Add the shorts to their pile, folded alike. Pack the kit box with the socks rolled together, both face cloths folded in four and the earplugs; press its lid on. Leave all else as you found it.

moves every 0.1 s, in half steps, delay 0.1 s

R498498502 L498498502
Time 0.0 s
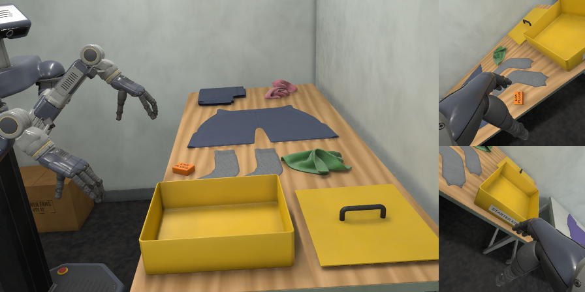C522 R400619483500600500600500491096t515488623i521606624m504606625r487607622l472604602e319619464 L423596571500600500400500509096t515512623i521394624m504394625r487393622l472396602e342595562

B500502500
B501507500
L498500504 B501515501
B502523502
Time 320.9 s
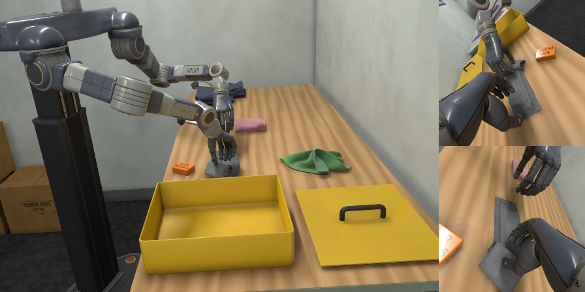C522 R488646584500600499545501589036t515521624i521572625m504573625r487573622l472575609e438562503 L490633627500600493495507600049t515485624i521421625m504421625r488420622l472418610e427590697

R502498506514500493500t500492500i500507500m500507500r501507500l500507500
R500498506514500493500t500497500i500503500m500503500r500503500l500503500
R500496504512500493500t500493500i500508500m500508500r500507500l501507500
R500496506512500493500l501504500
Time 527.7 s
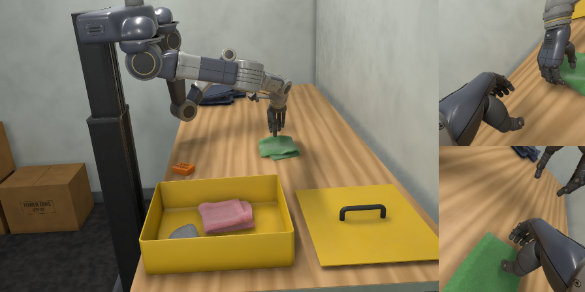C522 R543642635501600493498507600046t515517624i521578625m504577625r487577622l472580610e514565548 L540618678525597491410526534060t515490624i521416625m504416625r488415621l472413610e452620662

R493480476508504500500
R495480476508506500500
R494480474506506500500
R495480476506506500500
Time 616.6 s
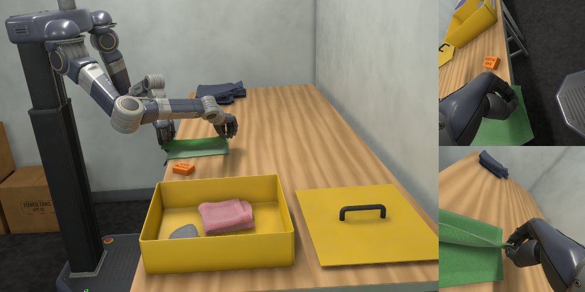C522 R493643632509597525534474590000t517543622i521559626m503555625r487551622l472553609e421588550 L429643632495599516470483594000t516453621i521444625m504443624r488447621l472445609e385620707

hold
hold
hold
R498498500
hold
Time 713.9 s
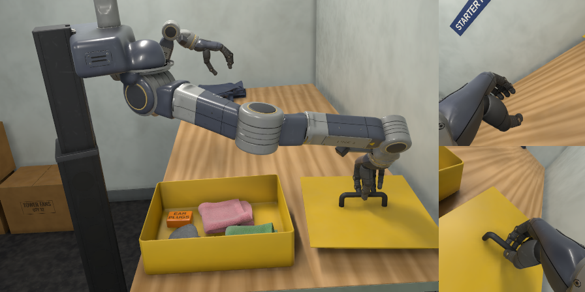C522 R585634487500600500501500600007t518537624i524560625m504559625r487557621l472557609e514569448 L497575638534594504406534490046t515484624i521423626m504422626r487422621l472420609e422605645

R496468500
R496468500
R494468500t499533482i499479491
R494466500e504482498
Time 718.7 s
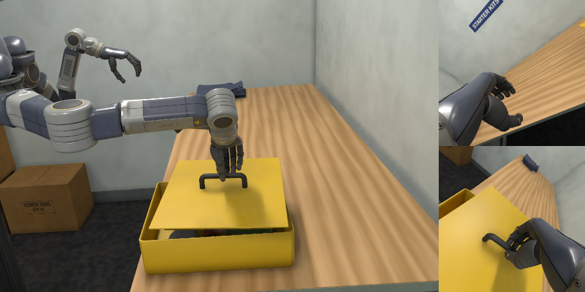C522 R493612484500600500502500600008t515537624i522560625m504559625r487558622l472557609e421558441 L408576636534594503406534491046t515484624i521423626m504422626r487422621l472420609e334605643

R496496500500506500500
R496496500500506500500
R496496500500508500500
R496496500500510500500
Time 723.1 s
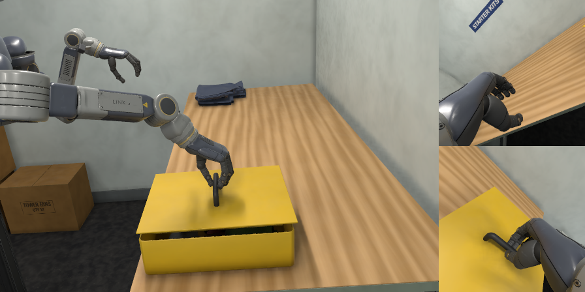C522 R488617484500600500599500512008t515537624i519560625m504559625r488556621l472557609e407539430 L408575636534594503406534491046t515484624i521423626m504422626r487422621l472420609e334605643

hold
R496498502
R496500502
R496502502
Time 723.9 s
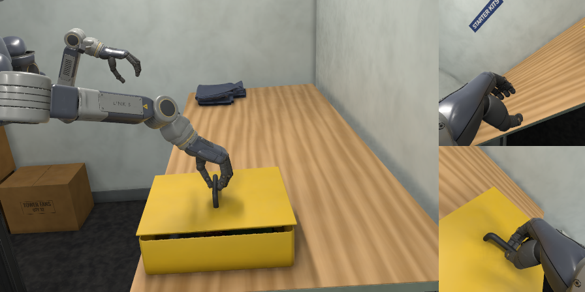C522 R487618484500600500599500511008t515537624i519560625m504559625r488557621l472557609e407540430 L408575636534594503406534491046t515484624i521423626m504422626r487422621l472420609e334605643

R496502500
R498502500
R498502500
R498502500
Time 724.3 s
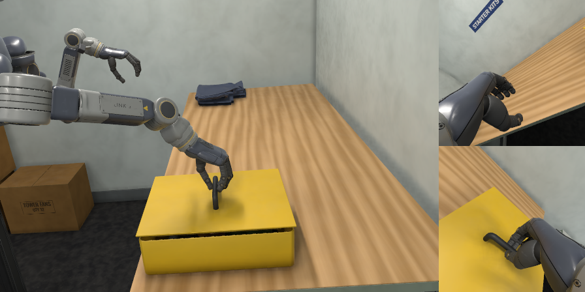C522 R487619484499600500599501511008t515537624i519560625m504559625r488557621l472557609e407541430 L408575636534594503406534491046t515484624i521423626m504422626r487422621l472420609e334605643

R498502500
R498502500
R496502500
R496502500
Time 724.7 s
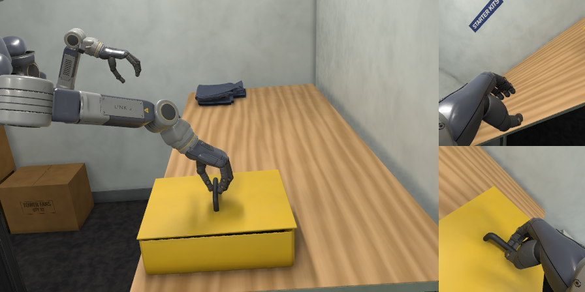C522 R487621484500600500599500511008t515537624i519560625m504559625r488557621l472557609e407542430 L408575636534594503406534491046t515484624i521423626m504422626r487422621l472420609e334605643

R498502500
Rr500497499
hold
hold
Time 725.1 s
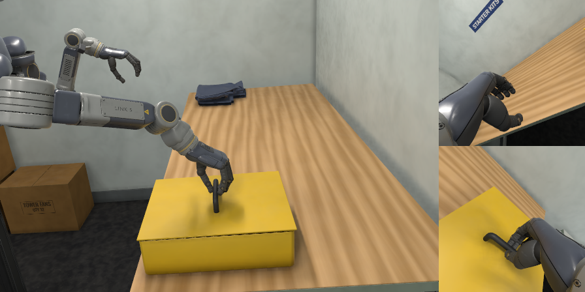C522 R487621484500600500599501511008t515537624i519560625m504559625r488557621l472557609e408542430 L408575636534594503406534491046t515484624i521423626m504422626r487422621l472420609e334605643

R496498500
R496500500
R498502500
R498502500
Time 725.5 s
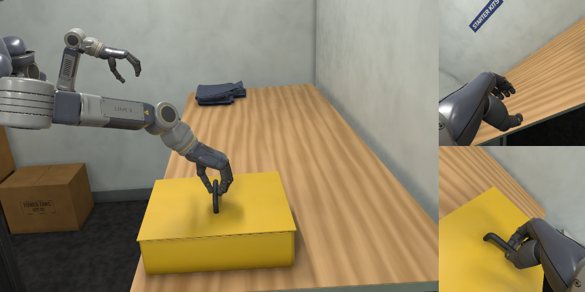C522 R487622484499600500599501511008t514537624i518560625m504559625r488557621l472557609e408543430 L408575636534594503406534491046t515484624i521423626m504422626r487422621l472420609e334605643

Re504496504
R498502500
R498504500
hold
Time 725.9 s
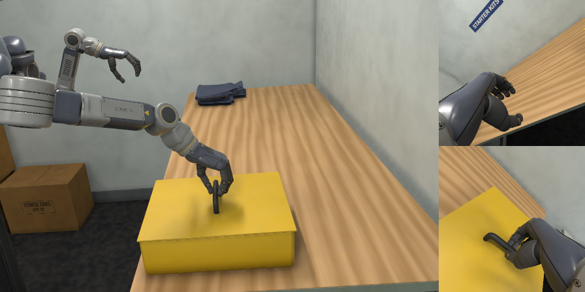C522 R487622484500600500599500511007t514537624i518560625m504559625r488557621l472557609e408542430 L407575636534594503406534491046t515484624i521423626m504422626r487422621l472420609e334605643

R498506500
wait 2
Rt501537480i501478490m500488495
R496508500t501537479i501477489
R496510502i499478489
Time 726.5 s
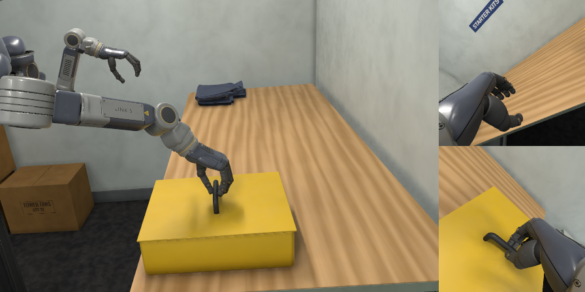C522 R487622484500600500599500511007t515537624i521560625m504559625r488557621l472557609e408543430 L407575636534594503406534491046t515484624i521423626m504422626r487422621l472420609e334605643

R496512504500500500500t499538479i495479490
R496514502
Rt503538479i503478489m502488494
R498516496
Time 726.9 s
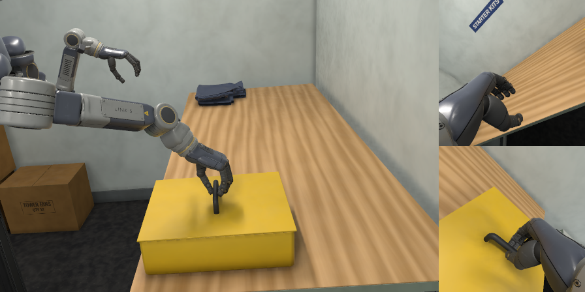C522 R487623485501600499599499510007t513537624i517559624m503558625r488557621l472557609e408543430 L407575636534594503406534491046t515484624i521423626m504422626r487422621l472420609e334605643

R498518498
Ri499478490m500489495
hold
hold
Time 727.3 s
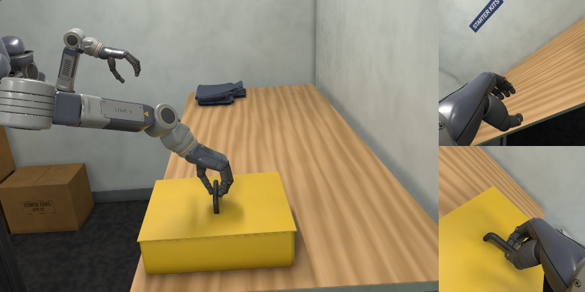C522 R488623484501600499599499510007t514536624i520559624m504558625r488557621l472557609e409543430 L407575636534594503406534491046t515484624i521423626m504422626r487422621l472420609e334605643

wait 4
Ri504477490
R496520496
R496522496
R498524496t508539477i502480491m502488494
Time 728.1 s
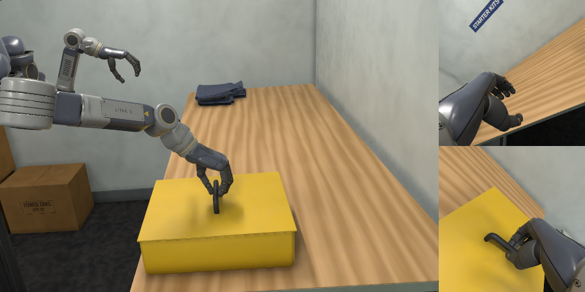C522 R487623485501600499599499511007t513537623i518559624m503558625r488557621l472557609e409544430 L407575636534594503406534491046t515484624i521423626m504422626r487422621l472420609e334605643

R498528496
R498530496
R498530494
R502514496t505531482i503482493r501494498l501496499
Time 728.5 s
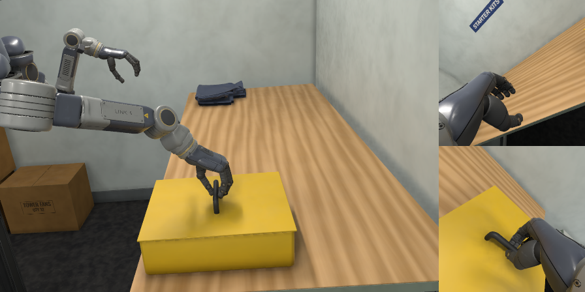C522 R487626484500600499599500511000t515543621i517556623m505555624r488557621l472558610e409545430 L407576636534594503406534491046t515484624i521423626m504422626r487422621l472420609e334606643

R496506498i503484493m500494497r500498499l502495499
R494502498i502481492l501496499
R496504498t504525484m500494498
R498506498
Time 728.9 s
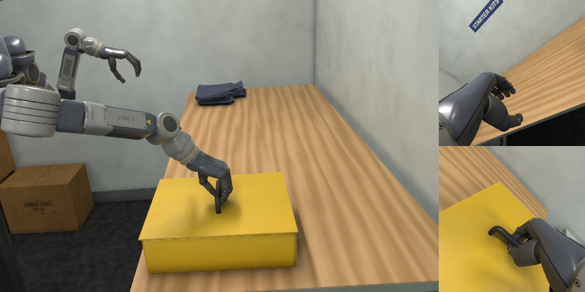C522 R487628484500600500599500511000t517551618i520557624m505551622r488552619l472558610e409546430 L408575636534594503406534491046t515484624i521423626m504422626r487422621l472420609e334605643

R498506500t504525485i500479491
R498504500l501497499
Rt504525484m500495498
Rt504526483i504478490
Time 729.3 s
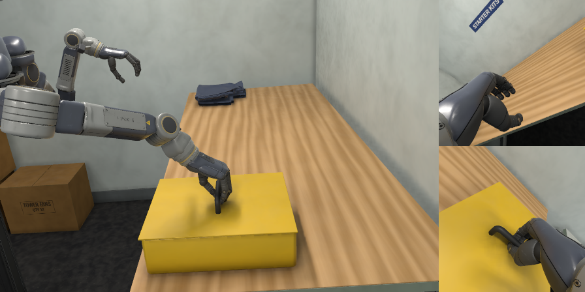C522 R487628484500600500599500511000t516551619i516558624m505549622r488553619l471556609e409547430 L407575636534594503406534491046t515484624i521423626m504422626r487422621l472420609e334605643

hold
Rm500495497
Ri503477490
hold
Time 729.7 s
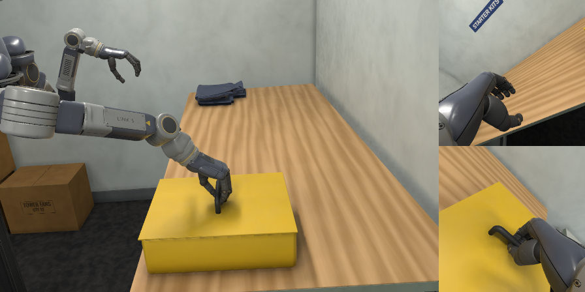C522 R487628484501600500599499511000t516551619i517558624m504548622r488553619l472556609e409547430 L407575636534594503406534491046t515484624i521423626m504422626r487422621l472420609e334605643

hold
hold
Rt504526483
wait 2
R498508500
R498512500
R496514500
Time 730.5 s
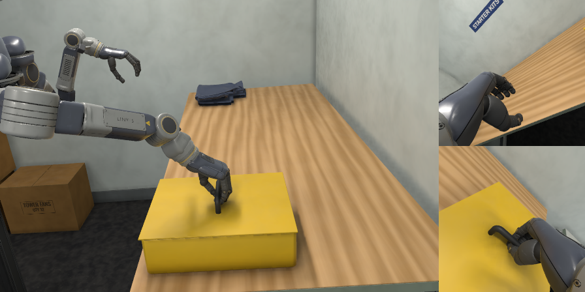C522 R488628484501600500599499511000t516552619i519558625m504547621r488553619l472556609e409547430 L407575636534594503406534491046t515484624i521423626m504422626r487422621l472420609e334605643

R496518500
R496520500e508506506
R496522500e508508506
R496526498e508512506
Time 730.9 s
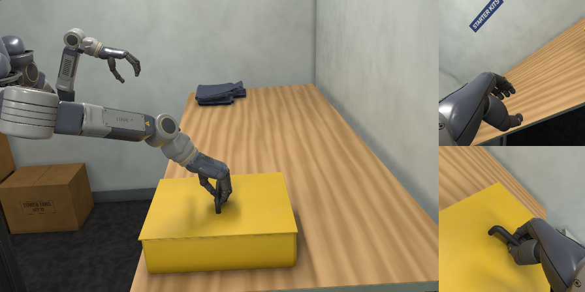C522 R488629484502600500599498511000t516552619i519558625m504547621r488553619l472556609e409548430 L407575636534594503406534491046t515484624i521423626m504422626r487422621l472420609e334605643

R496528498e506514504
R496532498e508512506
R496534498
hold
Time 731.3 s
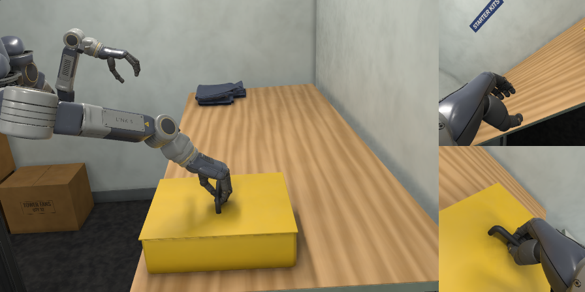C522 R488629484503600500599497511000t516552619i519557624m504547621r488553619l472556609e409548430 L407575636534594503406534491046t515484624i521423626m504422626r487422621l472420609e334605643

hold
R494536498
R494538498
R496540500
R496542500
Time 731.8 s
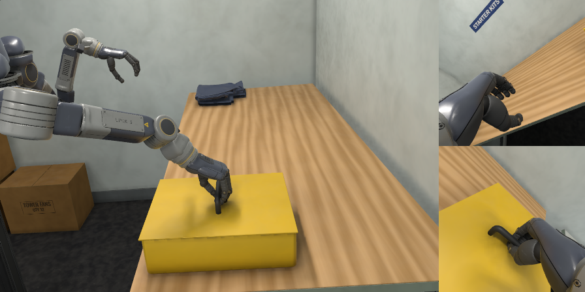C522 R488629484503600500599497511000t516552619i519557624m504547621r488553619l473556609e409548430 L407575636534594503406534491046t515484624i521423626m504422626r487422621l472420609e334605643

R494544498
R494546498
R494548498
R494550498
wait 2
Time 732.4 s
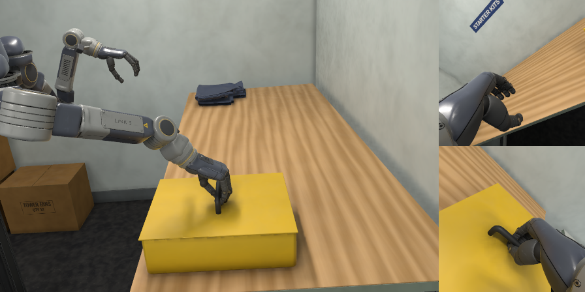C522 R488629484504600501599495511000t516552619i519557624m504547621r488553619l473556609e409549429 L406575636534594503407534491046t515484624i521423626m504422626r487422621l472420609e334605643

R494544500
R494536500
R496528500
R496522500
R498514500
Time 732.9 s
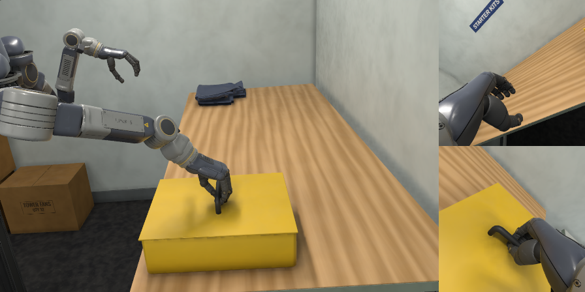C522 R488629484503600500599497511000t516552619i519557624m504547621r488553619l473556609e409548429 L407575636534594503406534491046t515484624i521423626m504422626r487422621l472420609e334605643

R498506500
R498498502
R500492502
R500488502e504486506
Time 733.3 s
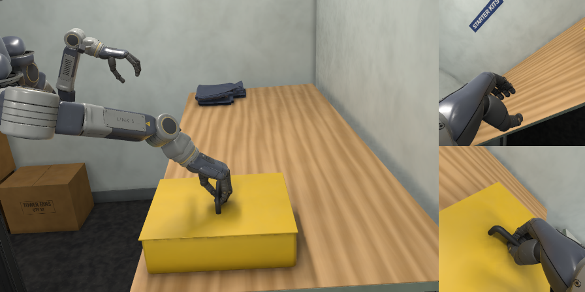C522 R488629484501600500599499511000t516552619i519558625m504547621r488553619l472556609e409547430 L408575636534594503406534491046t515484624i521423626m504422626r487422621l472420609e334605643

R500486500m501496499
R498482500
R498480500i500476489
R498482500t504526483m500496497
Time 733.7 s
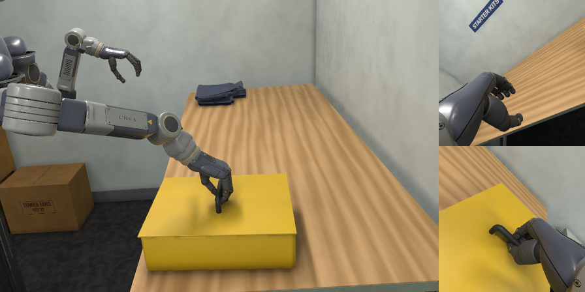C522 R488628484500600500599500511000t516553619i520558625m505547622r488553619l472556609e409546430 L408575636534594503406534491046t515484624i521423626m504422626r487422621l472420609e334605644

R500484502
R500486502i499475489
R498486502m500496498
R498484500l500499500
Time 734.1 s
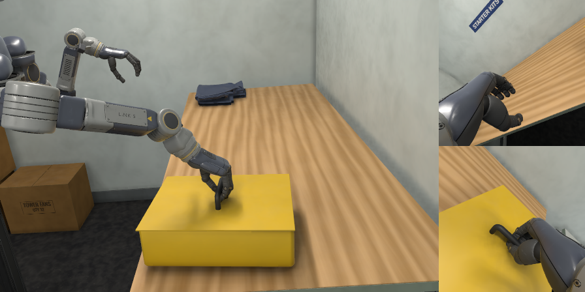C522 R488626484500600500599500510000t517553619i521559625m505546621r488553619l473555609e409545430 L408575636534594503406534491046t515484624i521423626m504422626r487422621l472420609e334605644

hold
Ri498475488
hold
Rl501498499
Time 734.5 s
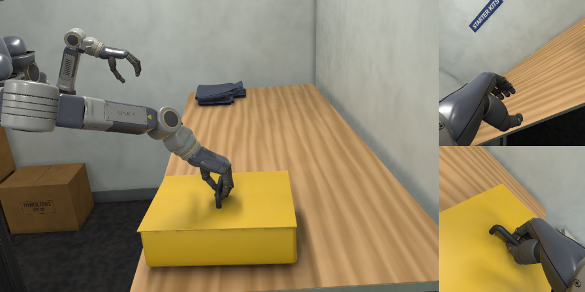C522 R489625484500600500599500510000t517553619i521558625m504545621r488553619l472555609e409544430 L408575636534594503406534491046t515484624i521423626m504422626r487422621l472420609e334605644

hold
hold
hold
Ri497475488l500499500
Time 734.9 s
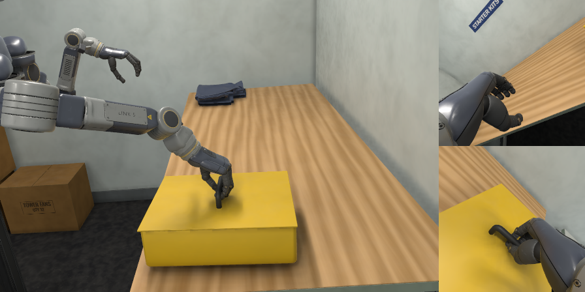C522 R489625484500600500599500510000t517553619i522558625m504545621r488553619l473555609e409544430 L408575636534594503406534491046t515484624i521423626m504422626r487422621l472420609e334605643

hold
Rt504526482
Rl501498499
hold
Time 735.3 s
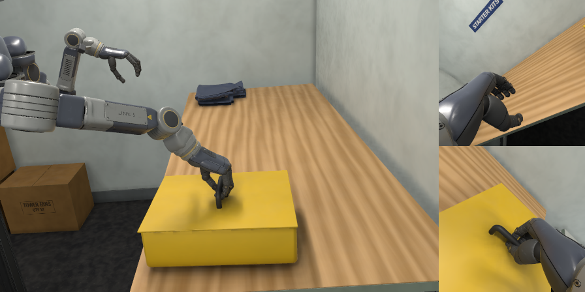C522 R489625484500600500599500510000t517553619i522558625m504545621r488553619l473556609e409544430 L408575636534594503406534491046t515484624i521423626m504422626r487422621l472420609e334605643

Rt505526482
Rl500499500
hold
R494492502
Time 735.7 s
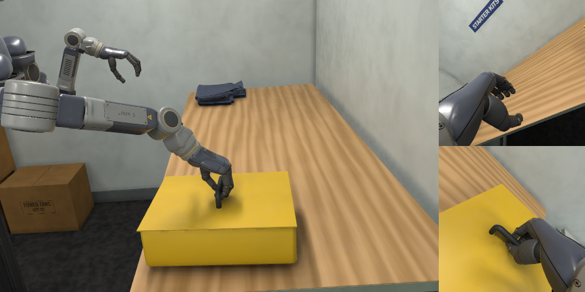C522 R489625484500600500599500510000t517553619i522558625m504545621r488553619l473555609e409544430 L408575636534594503406534491046t515484624i521423626m504422626r487422621l472420609e334605643

R492492502500498500500l501498499
R492494500500496500500
R492494500500494498500i498474487
R490496501500494498500l500499500
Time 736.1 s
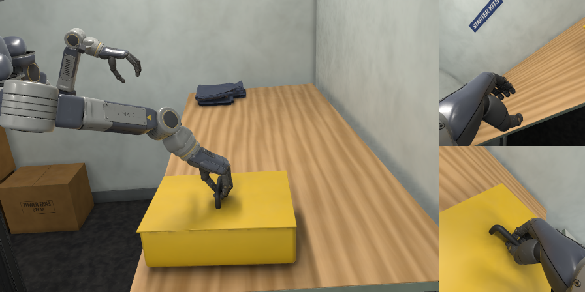C522 R488625484500600500599501512000t517553619i522558625m504545621r488553619l473555609e408544430 L408575636534594503406534491046t515484624i521423626m504422626r487422621l472420609e334605643

R490496501500494500500
R490494501500494500500t504526482
R490494501
R492496500500496498500
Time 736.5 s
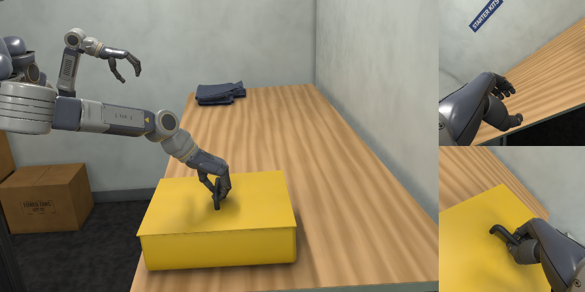C522 R487626484500600500599500516000t516553619i520558625m504545621r488553619l472555609e407545429 L408575636534594503406534491046t515484624i521423626m504422626r487422621l472420609e334605643

R494498500
R496498502500500500500e506498506
R498498502e508496508
R498496502
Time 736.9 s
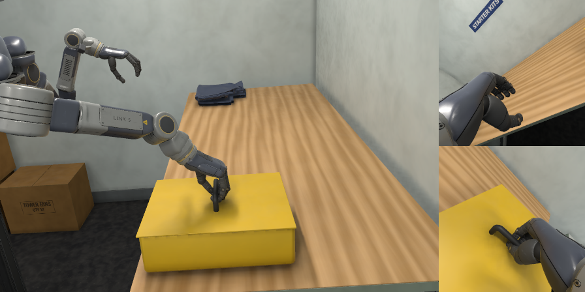C522 R486627484500600500598500518000t516553619i520558625m504545621r488553619l472556609e407545428 L408575636534594503406534491046t515484624i521423626m504422626r487422621l472420609e334605644

R496498500l501498499
R496498500
R496498500
R498498500
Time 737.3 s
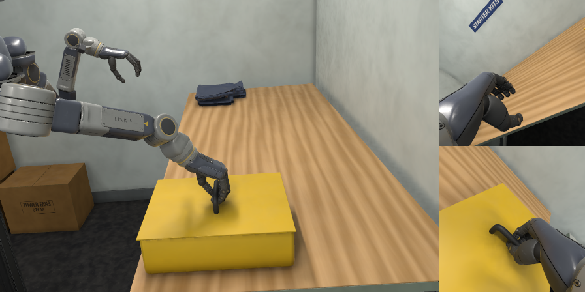C522 R486628484500600500598500518000t516553619i520558625m504545621r488553619l472555609e407546429 L408575636534594503406534491046t515484624i521423626m504422626r487422621l472420609e334605644

hold
Rl501499500
hold
hold
R496502500t502515491i500485494m500499499
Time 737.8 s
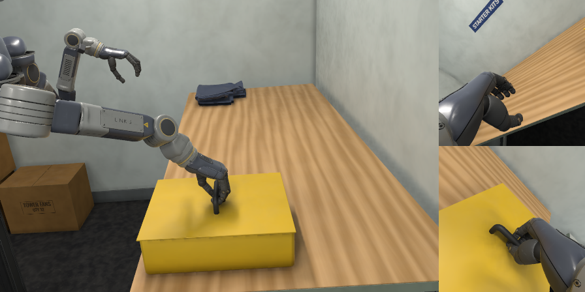C522 R486629484500600500598500518000t516553619i520558625m504545621r488553619l473556609e407546429 L408575636534594503406534491046t515484624i521423626m504422626r487422621l472420609e334605644

R496500500t500501500i500498500m500499500l500500499
Rt500499500i500501500m500501500r500501500l500501500
R498500502t500498500i499502500m500503500r500503500l500503500
Rt500497500i499503500m500505500r500505500l500503500
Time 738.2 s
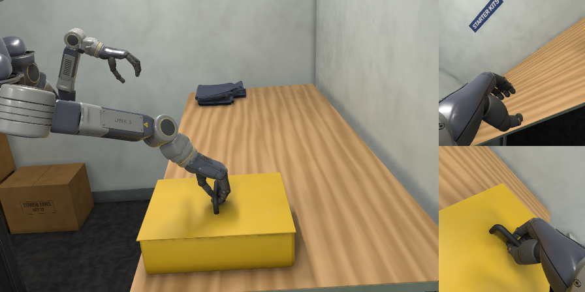C522 R486628484500600500598500518000t516551620i521559626m504545621r488553619l472557609e407546429 L408575636534594503406534491046t515484624i521423626m504422626r487422621l472420609e334605643

Rt499490502i499507500m499513502r500508501l500507500
Rt499484504i500507500m499514504r500508502l500508500
Rt498483504i501507500m500513504
Rt499488503i501506500r500503501
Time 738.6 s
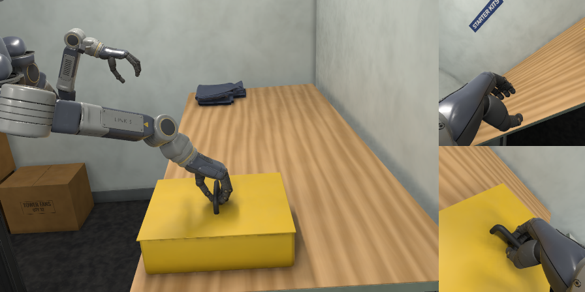C522 R486629484500600500598500518007t516540622i520565625m503558623r488562620l472565609e407546429 L408576636534594503406534491046t515484624i521423626m504422626r487422621l472420609e334605643

Rt500493502i501505500m501504501
Rt500490501i501511500m500508501r500508501l500507500
R500498500t500489501i501512500m500509501r500509501l500508500
R502496500t500488500i500510499m500507500l500507500
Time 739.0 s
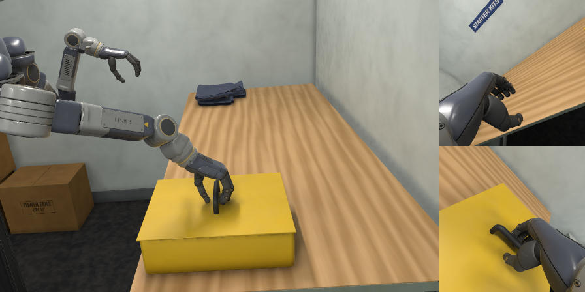C522 R486629484500600500598500518027t515529624i522574625m504567625r488568622l472570609e407546429 L408575636534594503406534491046t515484624i521423626m504422626r487422621l472420609e334605644

R502496500t500482500i499509500m500512500r500512500l501509500
R502496500t500487500i499504501m500511500r500511500l501508500
Rt500493500i500500501l500507500
Rt500499500l500505500
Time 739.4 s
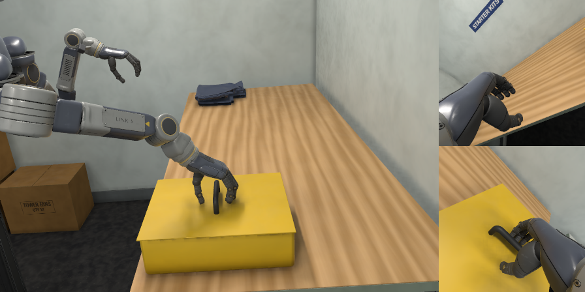C522 R487628484500600500598500518056t515511624i521584625m504580625r488581622l473581609e408546429 L408575636534594503406534491046t515484624i521423626m504422626r487422621l472420609e334605644

Rt500501500
Rl500501500
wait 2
R498480500t500499500i500501500m500501500r500501500l500501500
R498464500t500497500i500503500m500503500r500503500l500503500
